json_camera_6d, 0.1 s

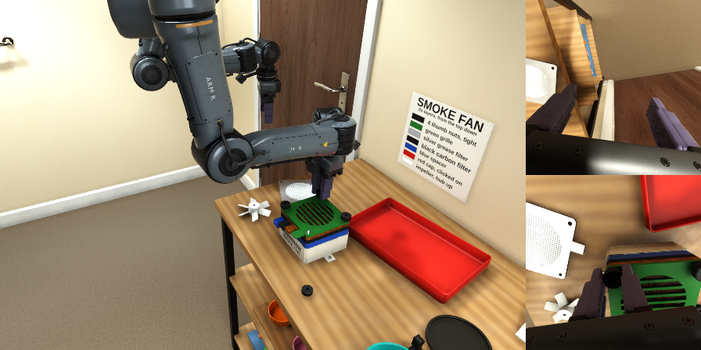R 160 46 992, 0 84 54, 54 45 -71, 24. L 12 -212 1242, 0 84 54, -12 -53 84, 94. Base. Camera 1482, 0 -84 -54
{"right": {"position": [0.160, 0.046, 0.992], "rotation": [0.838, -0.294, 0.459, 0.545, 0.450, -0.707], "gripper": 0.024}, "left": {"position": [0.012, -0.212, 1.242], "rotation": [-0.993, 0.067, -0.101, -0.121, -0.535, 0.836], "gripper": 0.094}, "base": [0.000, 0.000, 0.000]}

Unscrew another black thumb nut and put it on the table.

{"right": {"position": [0.160, 0.045, 0.993], "rotation": [0.507, -0.464, 0.726, 0.862, 0.271, -0.429], "gripper": 0.039}, "left": {"position": [0.012, -0.212, 1.242], "rotation": [-0.993, 0.068, -0.101, -0.121, -0.535, 0.836], "gripper": 0.094}, "base": [0.000, 0.000, 0.000]}
